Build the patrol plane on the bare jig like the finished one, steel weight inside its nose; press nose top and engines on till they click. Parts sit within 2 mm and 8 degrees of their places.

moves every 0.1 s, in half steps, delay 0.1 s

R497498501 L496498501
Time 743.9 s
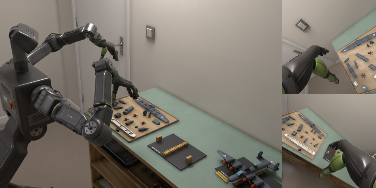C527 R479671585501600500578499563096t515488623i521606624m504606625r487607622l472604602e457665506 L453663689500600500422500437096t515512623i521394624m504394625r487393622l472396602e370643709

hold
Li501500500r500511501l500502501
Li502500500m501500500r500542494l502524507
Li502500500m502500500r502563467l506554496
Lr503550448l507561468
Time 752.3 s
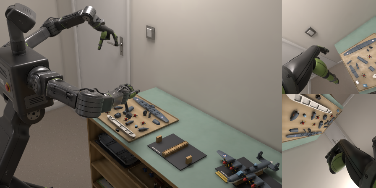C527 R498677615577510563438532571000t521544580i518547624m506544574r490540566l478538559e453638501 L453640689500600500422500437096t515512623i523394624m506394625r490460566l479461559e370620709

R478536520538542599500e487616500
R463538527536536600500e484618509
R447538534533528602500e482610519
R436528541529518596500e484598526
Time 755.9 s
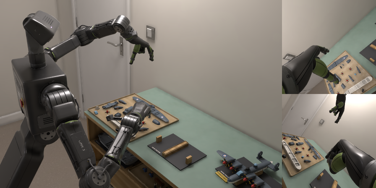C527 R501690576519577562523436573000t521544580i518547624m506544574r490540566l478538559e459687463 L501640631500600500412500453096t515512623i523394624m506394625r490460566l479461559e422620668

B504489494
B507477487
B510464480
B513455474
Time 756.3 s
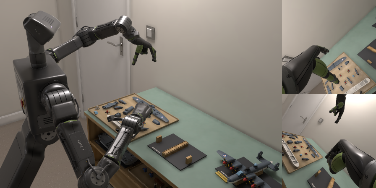C527 R505690571521577560524436573000t521544580i518547624m506544574r490540566l478538559e461687457 L506640626500600499411500455096t515512623i523394624m506394625r490460566l479461559e429620662

B515448470
B515445469
B514447470
B513451472
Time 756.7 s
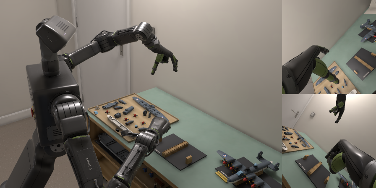C527 R525690537526577559532436570000t521544580i518547624m506544574r490540566l478538559e468686429 L532641592499600500407500464096t515512623i523394624m506394625r490460566l479461559e459620636

B511458475
B509467480
B507478487
B503489494
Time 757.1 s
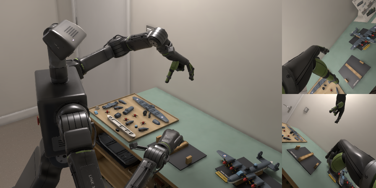C527 R534690517530577557536436567000t521544580i518547624m506544574r490540566l478538559e471687413 L544640571500600500405500470096t515512623i523394624m506394625r490460566l479461559e474620621

hold
hold
hold
hold
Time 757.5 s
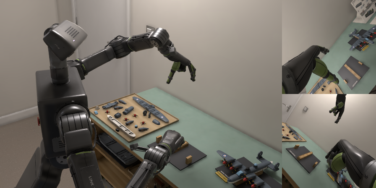C527 R533690518530577557536436568000t521544580i518547624m506544574r490540566l478538559e471687413 L543640573500600499405500470096t515512623i523394624m506394625r490460566l479461559e474620621

hold
hold
hold
hold
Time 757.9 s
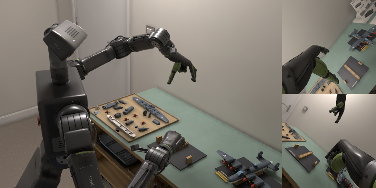C527 R534690517530577557536436568000t521544580i518547624m506544574r490540566l478538559e471686412 L545640571500600500405500470096t515512623i523394624m506394625r490460566l479461559e474620620

hold
R497500503 L491508512t500497501i500504501m500504500
R499506504 L487520523500498500500t500488501i500515501m500512500
R501516509 L475540546500494500500m500512500
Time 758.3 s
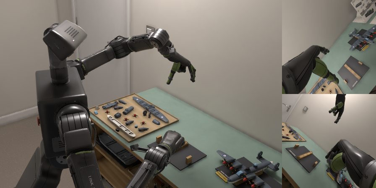C527 R534691518530577557536436568000t521544580i518547624m506544574r490540566l478538559e471687413 L543643574500600500405500470093t515508624i523401626m506399625r490460566l479461559e473621622

R500524511 L463560567500492500500t500488500i501511500m500512500
R500528513 L448584585500492500500t500489500i501511500m500512500
R500530513 L436602594500490500500t500487500i500512500m500512500
R500522511 L428626593500490500500t500487500i500511500m500512500e406564577
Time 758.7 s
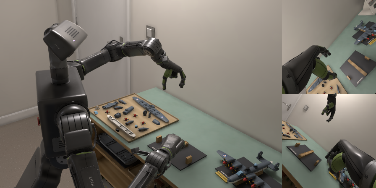C527 R535697520530577557536436568000t521544580i518547624m506544574r490540566l478538559e470690415 L534660591500600500407500463061t515492624i524418626m506415625r490460566l479461559e461633637

R500514506 L424646587499490502500t500489500i500505500m500511500
R497504501500498500500 L417658581499488502500t500497500i500505500m500505500
R498500499 L413658575500488500500t500498500m500504500
L407644568500490500500t500501500i500501500m501500500
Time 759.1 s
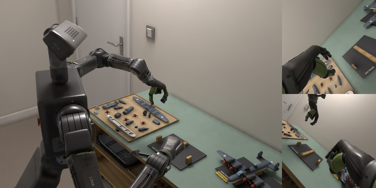C527 R535699521530577557536436568000t521544580i518547624m506544574r490540566l478538559e471690415 L519689607500600500410500456044t515483624i524424626m506424625r490460566l479461559e443644648

L402624564500490500500t500489499i499505499m500506499r500500498e387522523
R498498499 L398600559500488500500t500497500i500501500m500501500r500500499
L394580551500488500500t501488498i500507499m500506498r500500499l500500499
L388558544502488501500t500503500i501498500m500498500r500500501l500500501
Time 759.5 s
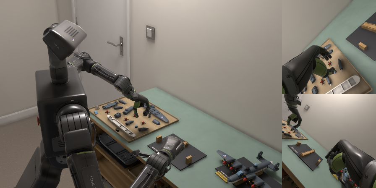C527 R535699521529577557535436568000t521544580i518547624m506544574r490540566l478538559e471690415 L496716622500600499414500448034t515477624i523428625m506428625r490460565l479461559e413650654

L388538540502488501500i500498500l500500501
L398522529500490500500
L413516522500492500500
L440518514
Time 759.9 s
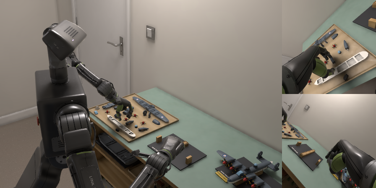C527 R534699521529577557535436568000t521544580i518547624m506544574r490540566l478538559e471690415 L474723629501600500419501442039t515480624i524427625m506426625r490460566l479461560e394643652

L461522507499498502500
L482518502499498502500
L496512501
hold
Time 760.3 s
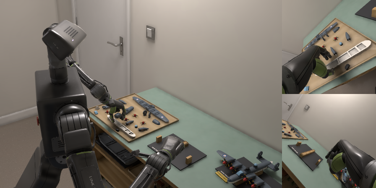C527 R535699521530577557536436568000t521544580i518547624m506544574r490540566l478538559e471690415 L469727630500600500419500441039t515480624i524426625m506426625r490460566l479461560e391642652

hold
hold
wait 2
R501500496 L499496497
hold
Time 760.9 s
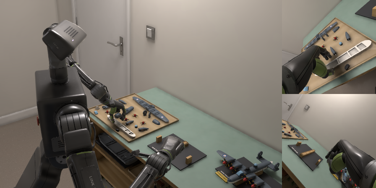C527 R535699521529577557536436568000t521544580i518547624m506544574r490540566l478538559e471690415 L469727630500600500419500441039t515480624i524426625m506426625r490460566l479461560e391642652

hold
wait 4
L499502497501500498500
L499508497
L499516497
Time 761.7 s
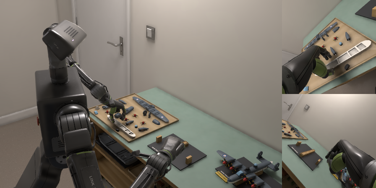C527 R535700521530577557536436568000t521544580i518547624m506544574r490540566l478538559e471689415 L469727630500600500419500441039t515480624i524426625m506426625r490460566l479461560e391642652

R498498499 L499520497498498499500
L499518497
L498512499
hold
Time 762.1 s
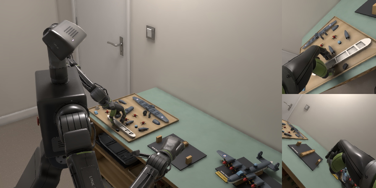C527 R535699521530577557535436568000t521544580i518547624m506544574r490540566l478538559e471690415 L469731629501600499420500440039t515480624i524426625m506426625r490460566l479461560e393644652

hold
hold
L501498498t500495500i500504500m500504500
hold
Li500504500m500504500
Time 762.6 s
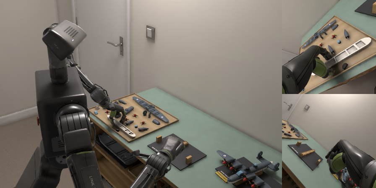C527 R535699521529577557536436568000t521544580i518547624m506544574r490540566l478538559e471690415 L469732629501600499420500440033t515477624i524429625m506429625r490460566l479461560e393644652

Lt500497500i500504500m500504500
Lt500497500i500504500m500504500
Lt500497500i500504500m500504500
Lt499500500i500505500m500504500
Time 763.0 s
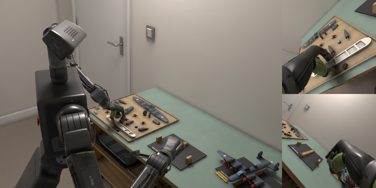C527 R535699521529577557536436568000t521544580i518547624m506544574r490540566l478538559e471690415 L469732629501600499420500440027t515474624i524433625m506433625r490460566l479461560e393644652

Li500501500m500499500
Lt501489497i499504498m500504498r500499498l500500499
Lt502477493i499508497m500508496r500500497l501500497
Lt503472490i498512496m500512495r500500497
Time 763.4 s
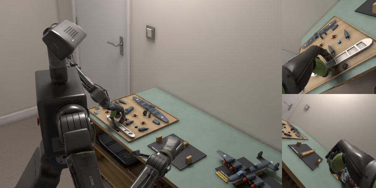C527 R535699521529577557536436568000t521544580i518547624m506544574r490540566l478538559e471690415 L469732629501600499420500440024t515473624i523434625m506434625r490460565l478461559e393644652

Lt503474491i498513496r500500497l501499497
Lm499512495r500500497l501500497
Lr500500497l500500498
Li499513496r500500497l500500498
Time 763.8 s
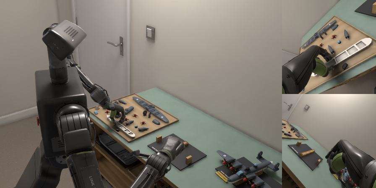C527 R535699521530577557535436568000t521544580i518547624m506544574r490540566l478538559e471690415 L469731629501600499420500440022t515472624i523435625m506435624r490460562l479461555e393644652

Lr500499497l500500498
hold
L498496499m500511496r500499498l500499498
L498490499
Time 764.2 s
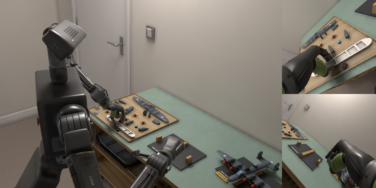C527 R535699521530577557536436568000t521544580i518547624m506544574r490540566l478538559e471690415 L469731629501600499420500440016t515468623i523438624m506438623r490459558l479460553e393644652

L500478500t503476491i498512497m500511497r500499498
L501460498
L507450498501504498500r499499499l500499499
L518450496500510500500t504474490i499511496m499511496r499499499
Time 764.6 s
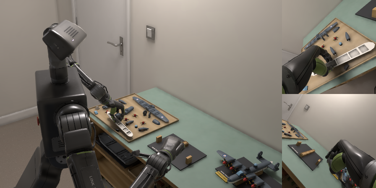C527 R535699521529577557536436568000t521544580i518547624m506544574r490540566l478538559e471690415 L470724629501600499419501441015t514469623i523440625m507439624r490458556l478459552e390641651

L539460493500522500500
L564476487499536502500
L589488483499546502500
L606496477499554502500
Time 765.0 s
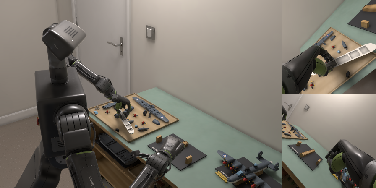C527 R535699521530577557535436568000t521544580i518547624m506544574r490540566l478538559e471690415 L482719627500600499407499462015t514469623i524440624m507439624r490458556l478458551e396644653

L613498469499558502500e592530510
L612498462500560500500
L607496456502560501500
L601498452502558501500
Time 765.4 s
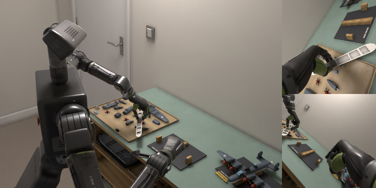C527 R535700521529577557536436568000t521544580i518547624m506544574r490540566l478538559e471690415 L504719620498600499400498499015t514469623i524440624m507439624r490458556l478458551e411649654

L596496446500558500500
L591498442500560500500
L589498437502560501500
L584498433504560501500
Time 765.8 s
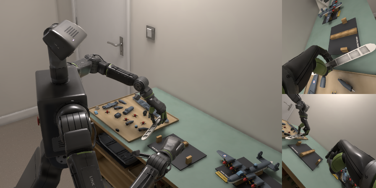C527 R535700521529577557536436568000t521544580i518547624m506544574r490540566l478538559e471690415 L524719609497600501409497542014t514469623i524440624m507439624r490458556l478458551e434652650

L578496426502556501500
L574496420500550500500
L566498418502538501500
L560498417503526499500t506474490r500499500e580504431
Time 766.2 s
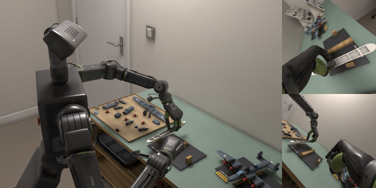C527 R535700520529577557536436568000t521544580i518547624m506544574r490540566l478538559e471690415 L543719590496600503434495575014t514469623i524440624m507439624r490458556l478458551e461657634

L549498429501514498500
L535496445
L522498463t504474490
L509502482
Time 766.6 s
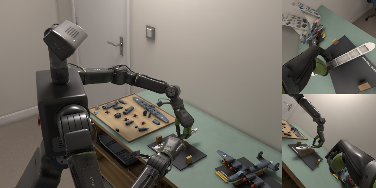C527 R535700520529577557536436568000t521544580i518547624m506544574r490540566l478538559e471690415 L552718577496600504439495579015t514469624i524440624m507439624r490457556l478458551e472658624

L501510496
L497516501
L497518501
L498512499
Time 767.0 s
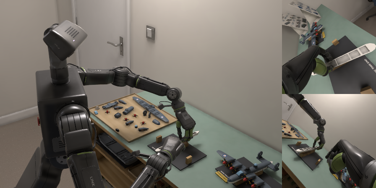C527 R535700520529577557536436568000t521544580i518547624m506544574r490540566l478538559e471690415 L552722576496600504439495579014t514469624i524440624m507439624r490457556l478458551e472660623

L498506499
hold
hold
hold
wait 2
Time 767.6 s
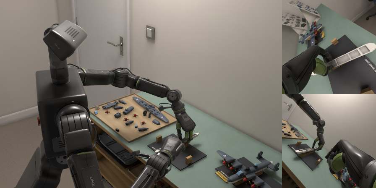C527 R535700520529577557536436568000t521544580i518547624m506544574r490540566l478538559e471690415 L552723576497600504439495579014t514469624i524440624m507439624r490457556l478458551e472660622

L495498502
L494498504
hold
hold
hold
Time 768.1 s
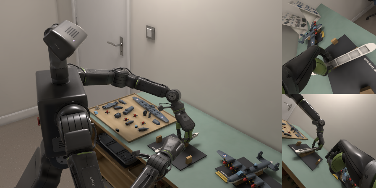C527 R535700520529577557536436568000t521544580i518547624m506544574r490540566l478538559e471690415 L552723577496600504439495579014t514469624i524440624m507439624r490457556l478458551e472660623

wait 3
L498500499
hold
L497502501
L497502501
hold
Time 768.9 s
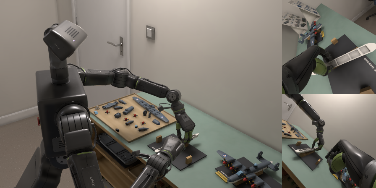C527 R535700520529577557536436568000t521544580i518547624m506544574r490540566l478538559e471690415 L552724577496600504439495579014t514469624i524440624m507439624r490457556l478458551e472660623

hold
Lt504475491
Lt503483494i499504498m499505497r500501502l500501501
Lt502500499i500493501m499494500r500502506l500501503
Lt502511500i501485501m500487501r500502505l501503506
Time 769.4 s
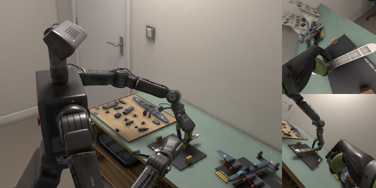C527 R535700520529577557536436568000t521544580i518547624m506544574r490540566l478538559e471690415 L552724577496600504439495579015t513469624i523440624m507438624r490458557l478459552e472661622

Lt502515501i500485501m500487502r500501507l501502507
Lm500491501r500501505
Lt500505500i500497500m500497500r500501503
Lt500501500r500500502
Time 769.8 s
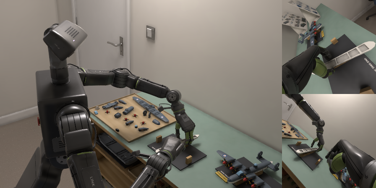C527 R535700520529577557536436568000t521544580i518547624m506544574r490540566l478538559e471690415 L552724577496600504439495579043t515482624i524424625m506424625r490460565l478461559e472661622

Lr500500501
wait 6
L496500501499502497500t500496500i500501500m500501500
L496502501497504497500t501488498i499506499m500505499r500500498l500499499
L495504502495508496500t500495500i499503500m500502500r500500499l500499500
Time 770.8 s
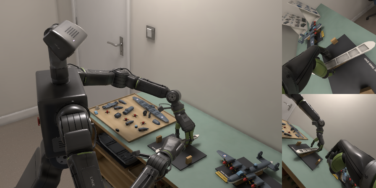C527 R535700520529577557536436568000t521544580i518547624m506544574r490540566l478538559e471690415 L552724576498600503440496580040t515480624i524425625m506425625r490460566l479461559e471661623

L494506504495510496500t499503500i500499500m500500501r500500501
L492506504495510496500i500497501m500498501r500500501l501500501
L495502502494508498500
L497500501
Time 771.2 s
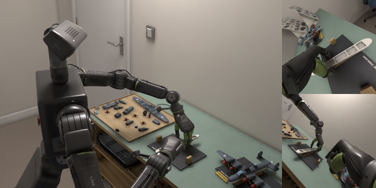C527 R535700520529577557536436568000t521544580i518547624m506544574r490540566l478538559e471690415 L551726577500600500445500584039t515480624i523425625m506426625r490460566l479461559e470664623

hold
hold
hold
Lt500495501i500506500m500505500
hold
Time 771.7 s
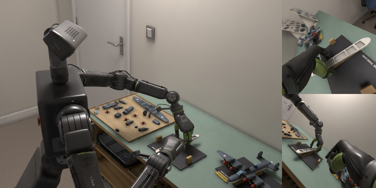C527 R535700520529577557536436568000t521544580i518547624m506544574r490540566l478538559e471690415 L551726577500600499446501584040t515481624i523425626m506426625r490460566l479461560e470664623

Lt500495500i500506500m500505500
Lt500494500i500506500m500506500
Lt500494500i500506500m500505500
Li500506500m500506500
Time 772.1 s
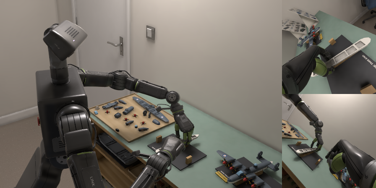C527 R535700520529577557536436568000t521544580i518547624m506544574r490540566l478538559e471690415 L551726577500600499446501584026t515474625i523433626m506433626r490460566l479461560e470664623

Lt501494499i500504499m500503499
Lt502483495i499508497m499507497r500500498l500500498
Lt503472490i498513495m499511494r500500497
Lt503470489i498514495m499513494r500500497l501500497
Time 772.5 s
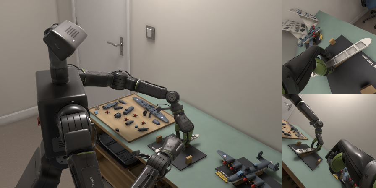C527 R535700520529577557536436568000t521544580i518547624m506544574r490540566l478538559e471690415 L551726577500600499446501584023t515473625i524435626m506435625r490460565l479461558e470664623

Li498516495m500514494r500500497
Lt503471489r500500497l501500498
Lr500500497l500500498
Lr500500497l500500498
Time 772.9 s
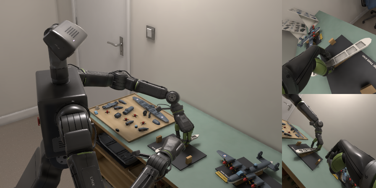C527 R535700520529577557536436568000t521544580i518547624m506544574r490540566l478538559e471690415 L551726577500600499446501584022t515472625i524435626m507435625r490460561l479461555e470664623

hold
L496496501500498500500r500499497l500499498
L494494498500494500500
L494494498500490500500
L494494498500488500500r500499499l500499498
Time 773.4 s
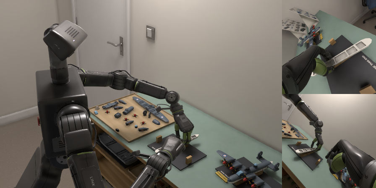C527 R535700520529577557536436568000t521544580i518547624m506544574r490540566l478538559e471690415 L551725576500600499444501583022t515472625i524435626m507435625r490459558l479460553e470664624

L494494498500490500500
hold
Lr499499499
hold
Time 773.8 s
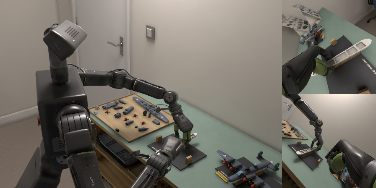C527 R535700520529577557536436568000t521544580i518547624m506544574r490540566l478538559e471690415 L550725576500600499439501579022t515472625i524435626m507435625r490458557l478459551e469663625

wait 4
L497498501499498502500
L499498502
L499498502497498503500
hold
